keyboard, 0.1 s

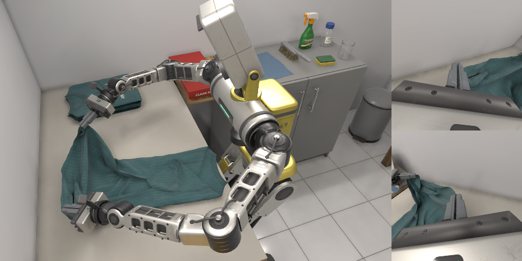R -439 789 890, -55 32 -77, -82 0 58, 2. L -399 817 530, -90 33 28, 30 0 95, 2. Base. Camera 1748, -1 68 73, 100 1 0

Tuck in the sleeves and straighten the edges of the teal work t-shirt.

R> d9 r8 w5 k1 q1 x1 L> d14 r10 s6 e2 j1
